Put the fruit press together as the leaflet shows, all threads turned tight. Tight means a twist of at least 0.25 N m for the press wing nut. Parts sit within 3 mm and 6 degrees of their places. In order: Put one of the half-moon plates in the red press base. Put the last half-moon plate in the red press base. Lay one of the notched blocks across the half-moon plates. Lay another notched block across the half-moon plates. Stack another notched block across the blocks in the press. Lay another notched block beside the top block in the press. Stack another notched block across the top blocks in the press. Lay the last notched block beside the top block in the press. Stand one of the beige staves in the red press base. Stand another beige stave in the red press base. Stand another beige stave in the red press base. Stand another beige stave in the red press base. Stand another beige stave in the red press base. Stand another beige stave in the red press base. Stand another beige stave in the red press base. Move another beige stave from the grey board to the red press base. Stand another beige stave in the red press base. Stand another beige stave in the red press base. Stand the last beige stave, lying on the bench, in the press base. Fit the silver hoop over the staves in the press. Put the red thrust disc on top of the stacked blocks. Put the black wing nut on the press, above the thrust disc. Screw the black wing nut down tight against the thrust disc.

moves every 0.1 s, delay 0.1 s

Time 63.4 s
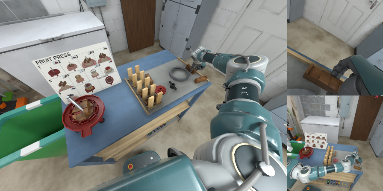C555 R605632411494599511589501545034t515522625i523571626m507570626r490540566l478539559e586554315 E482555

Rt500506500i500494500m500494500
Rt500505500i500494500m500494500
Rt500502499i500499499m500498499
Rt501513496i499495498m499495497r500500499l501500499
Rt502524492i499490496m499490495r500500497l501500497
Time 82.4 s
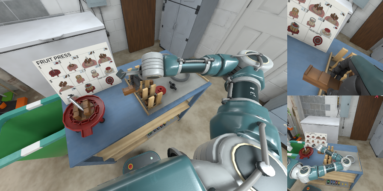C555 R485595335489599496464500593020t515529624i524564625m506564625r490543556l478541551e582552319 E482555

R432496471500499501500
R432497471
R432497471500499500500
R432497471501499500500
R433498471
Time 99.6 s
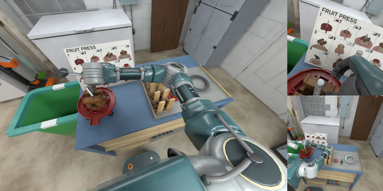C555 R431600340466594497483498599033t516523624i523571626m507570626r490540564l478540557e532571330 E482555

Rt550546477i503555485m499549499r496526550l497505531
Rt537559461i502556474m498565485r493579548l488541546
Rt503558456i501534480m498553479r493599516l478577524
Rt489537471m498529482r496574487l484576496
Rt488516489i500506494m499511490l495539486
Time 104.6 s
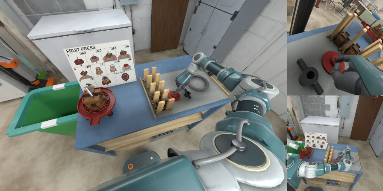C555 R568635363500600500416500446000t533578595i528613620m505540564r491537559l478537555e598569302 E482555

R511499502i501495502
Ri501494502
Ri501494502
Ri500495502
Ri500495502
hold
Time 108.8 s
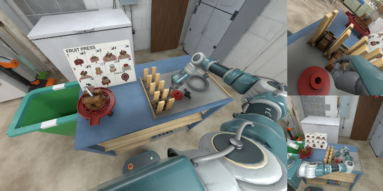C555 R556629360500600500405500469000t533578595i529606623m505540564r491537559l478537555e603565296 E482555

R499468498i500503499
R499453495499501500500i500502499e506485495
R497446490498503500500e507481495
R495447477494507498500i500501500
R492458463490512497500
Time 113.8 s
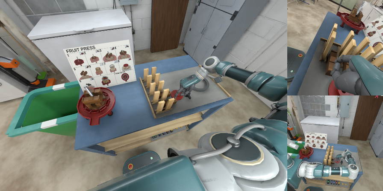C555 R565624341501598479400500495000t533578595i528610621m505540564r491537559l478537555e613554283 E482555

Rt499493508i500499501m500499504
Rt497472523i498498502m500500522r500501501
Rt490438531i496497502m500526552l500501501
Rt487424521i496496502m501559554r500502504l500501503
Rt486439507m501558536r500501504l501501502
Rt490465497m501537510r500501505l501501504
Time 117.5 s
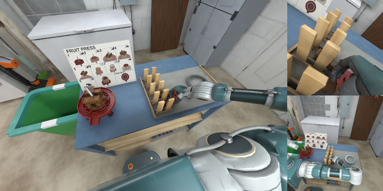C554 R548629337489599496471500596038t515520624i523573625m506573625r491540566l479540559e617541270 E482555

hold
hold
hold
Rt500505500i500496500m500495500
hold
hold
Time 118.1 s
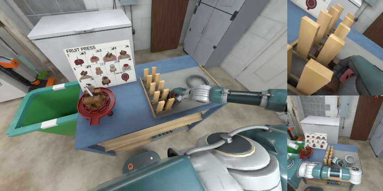C554 R549632337489599496471500596037t515521624i523572625m506573625r491540566l479540559e617543271 E482555

Rt500504500i500496500m500495500
hold
Rt500503500i500496500m500495500
Rt500504500i500496500m500498500
Rt500499500i500496500m500501500
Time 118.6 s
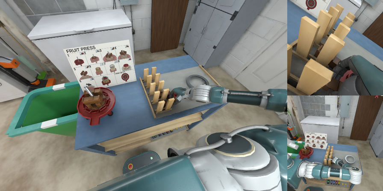C554 R549632337489599496471500596025t515526624i523566625m506566625r491540566l479540559e617543271 E482555

Rt500501500i500501500m500499500
Rt501511497i499496499m500494498r500500499l500500499
Rt502523493i499491497m499489496r500500497l500500497
Rt503529490i498487496m499486494
Rt502527490r500500497
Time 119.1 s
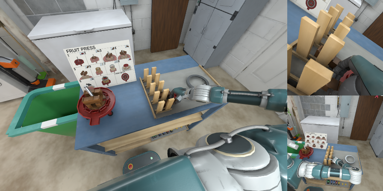C554 R549632337489599496471500596021t516528624i523565625m507565625r491540565l479540558e617543271 E482555

Ri498486496m499485494r500500497l501501498
Rl501501498
Rr499500497l501501498
Rr499500497l500500498
R500492499
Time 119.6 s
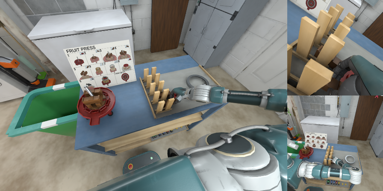C554 R549632337489599496471500596020t515529624i523564625m506564625r490540560l479541554e617543271 E482555

R500478499r500501497l500500498
R499460499
R498446499
R497439499500499501500i499486495m500486494r500501499l500501499
R494438499500498501500
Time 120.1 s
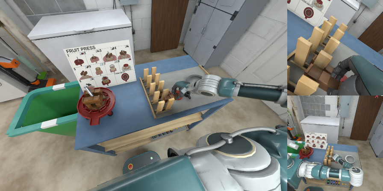C554 R549615337489599496471500596020t515529624i523565625m506564625r490541557l479541552e617535266 E482555

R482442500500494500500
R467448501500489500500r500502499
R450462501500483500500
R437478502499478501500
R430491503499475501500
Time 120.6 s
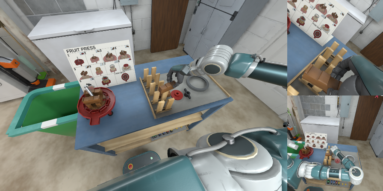C554 R534590337490599495454500589020t515529624i523564625m506564625r490543556l478542551e617535267 E482555

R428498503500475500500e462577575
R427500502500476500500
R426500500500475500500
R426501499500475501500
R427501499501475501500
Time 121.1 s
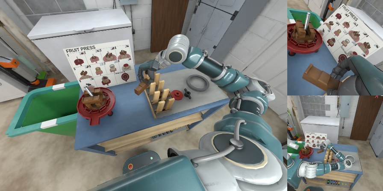C555 R498589338493599490420501560020t515529624i523564625m506564625r490543556l478542551e597570303 E482555

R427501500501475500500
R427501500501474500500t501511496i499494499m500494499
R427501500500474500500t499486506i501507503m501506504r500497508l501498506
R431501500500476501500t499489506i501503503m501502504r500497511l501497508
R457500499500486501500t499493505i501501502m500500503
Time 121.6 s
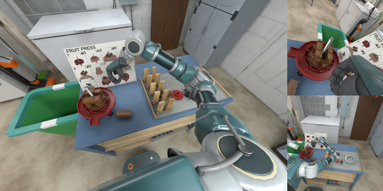C555 R462590340499599487402501519000t516542621i523558624m506555623r490541560l479540554e561578324 E482555

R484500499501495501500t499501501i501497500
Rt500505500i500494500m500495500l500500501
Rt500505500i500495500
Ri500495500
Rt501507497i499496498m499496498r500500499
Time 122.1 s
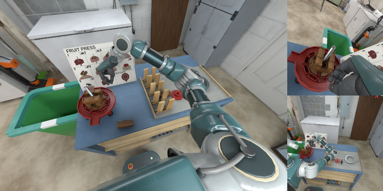C555 R454590340499599488401500511000t515541625i524553626m507551626r490540566l479539559e549578327 E482555

Rt501508497i499497499l500500499
Rt500498500i500509502m499494495
Rt500480503i499528504m499487478
Rt498459502i494545500m499488461
Rt498455499i495537498m501498457l500500501
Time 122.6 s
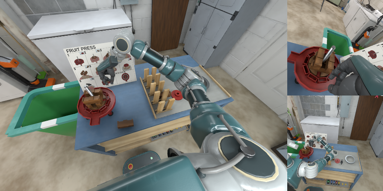C555 R454590340499599488401500511009t516532626i523570629m505540611r490540566l479539559e550578327 E482555

Rt500467497i495526495m501504475r500500501
Rt502483497i496513496
Rt501491498i497507498m500502497
Rm500502497
hold
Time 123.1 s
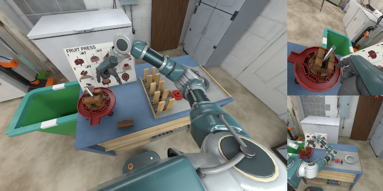C555 R454590340499599488401500511070t515489623i516606623m506543576r490540566l478539559e550578327 E482555

hold
B501502499
B505511498
B510523496
B513530494
B511526495
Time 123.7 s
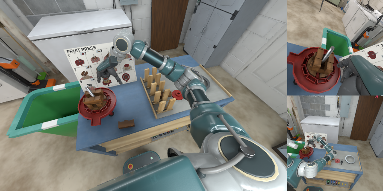C555 R454590340498599488401499511072t515488623i516606624m506544574r490540566l478539560e548578327 E482555

hold
hold
hold
hold
hold
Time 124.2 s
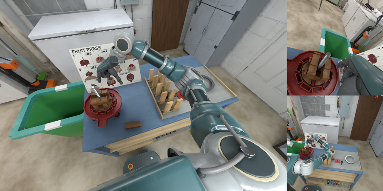C555 R455590340498599488401500511072t515488623i516606624m506544574r490540566l478539560e550578327 E482555

hold
hold
hold
hold
Re502496501
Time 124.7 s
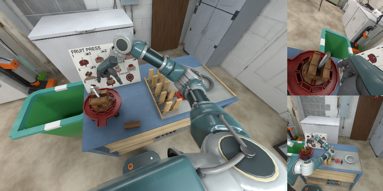C555 R454590340499599488401500511072t515488623i516606624m506544574r490540566l478539560e550578327 E482555

Re508484504
Re514472506
Re515466506
Re513465505
Re511464504
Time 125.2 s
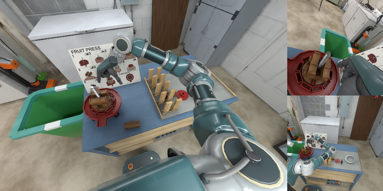C555 R454590340499599488401500511072t515488623i516606624m506544574r490540566l478539560e554568329 E482555

Re509463503
Re508466501
R500500499
hold
hold
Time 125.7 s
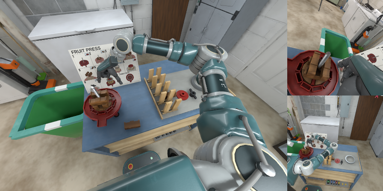C555 R454590340498599488401500511072t515488623i516606624m506544574r490540566l478539560e558552330 E482555

hold
R500499499
hold
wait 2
R505502492497499500500
R512505483493497500500
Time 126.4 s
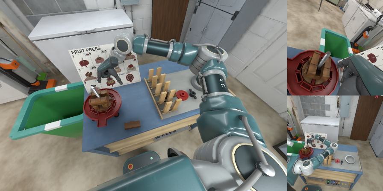C555 R454591340498599488401500511072t515488623i516606624m506544574r490540566l478539560e559553330 E482555

R521516471487494500500
R527528463483491501500
R530536458480490500500
R531538457480491500500e523526486
R531538456480491499500
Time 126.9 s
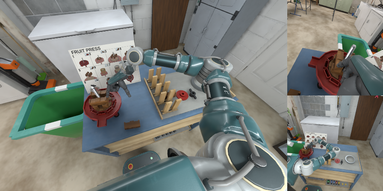C555 R467602323501593462400500498072t515488623i516606624m506544574r490540566l478539560e568562325 E482555

R530539457480491498500
R525542463483491498500
R519545471487493498500
R512541482492496498500
R505532491
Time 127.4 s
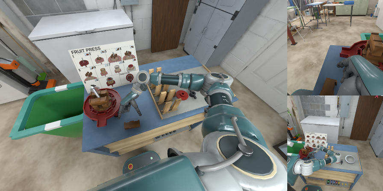C555 R479621305509579439401500485072t515488623i516606624m506544574r490540566l478539560e575576318 E482555

R501518497
R499507499500500500500
hold
R499499499
R500500499e500497501
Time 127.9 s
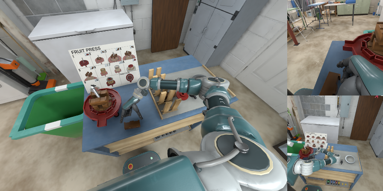C555 R481630303511577437401500483072t515488623i516606624m506544574r490540566l478539560e575580317 E482555

R500508499
R500516499500501500500
R499521498
R499518499
R499511498
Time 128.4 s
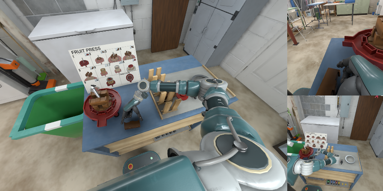C555 R481636303510577436401500484072t515488623i516606624m506544574r490540566l478539560e574582316 E482555

R500504499
hold
Rt500502501i499497501
Rt500504501i499495501
Rt500505501
Rt500507501i500501500
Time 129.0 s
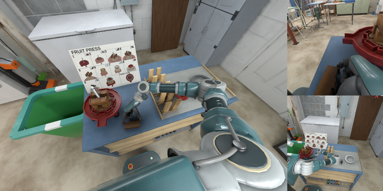C555 R481638303510577437401500484069t515489623i515603624m506544574r490540566l478539560e574583316 E482555

Rt500511503i500489503m500500499r500500499l501500499
Rt500520504i501477504m500500497r500500497l501501498
Rt500527504i501466504l501500497
Rm501500497r500500497l501500497
Rt500527503i501471503m501500497r500500497l500500497
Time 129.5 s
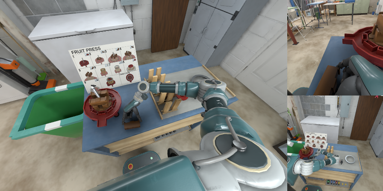C555 R481638303510577437401500484063t516494625i515600625m506544572r490540564l479539558e574583316 E482555

Rt499527503m500500497r500500497
Rm500500497r500500497l500500498
R499498499m500500497r500500497l500501498
R499485499501499500500
R498469500502498500500m500500497r500501497l500501498
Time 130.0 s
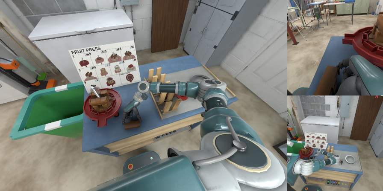C555 R481638303510577437401500484063t516494625i515600626m506544567r491540560l479539554e574583316 E482555

R493454503508493502500e496477512
R487448506514486505500t501511499i501491499m500501497l500501498e487474517
R482452509519480507500t502524490i502478490r499501499l500501499e477474520
R481463510520478508500t500477497i500486498m500499510r499499509l500498508
R487480506513485506500t499475498i499493499
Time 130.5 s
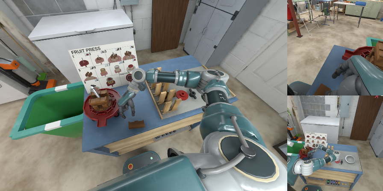C555 R477618306515587454406499467013t516527626i517565626m507545563r490541557l478541551e570573322 E482555

R495493501t499479500i498503502
R501500499501499500500t500501499i500496500
hold
Rt500509500
Rt500510500i501495500
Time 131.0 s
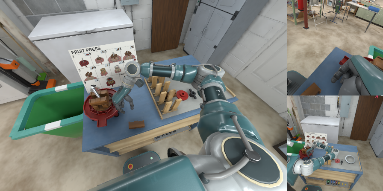C555 R474613309516593467411499454026t515509624i516556626m507543574r490540566l478539559e566570325 E482555

hold
Rt499507500
Rt500507500i500499500
Rt500507500
Rt500507500
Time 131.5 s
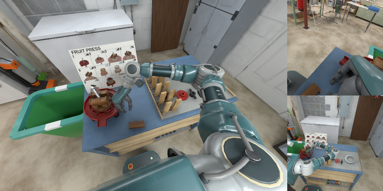C555 R474613309516593467411499454010t515522624i517551625m507543574r490540566l478539560e566570325 E482555

Rt500507500
Rt500507500
Rt500506500
Rt500506500 B498503498
Rt500506500 B493511494
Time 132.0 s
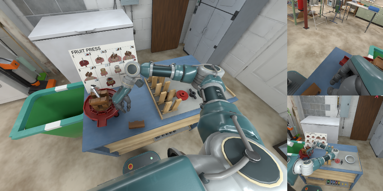C555 R474613309516593467411499454000t515532625i517551625m507543574r490540566l478539560e566570325 E482555

Rt500506500 B486522488
Rt500506500 B479532482
Rt500506500 B473541477
Rt500509497i501491497 B469548473
Rt500507497i501493497m500500497r500500497l501501497 B466554470
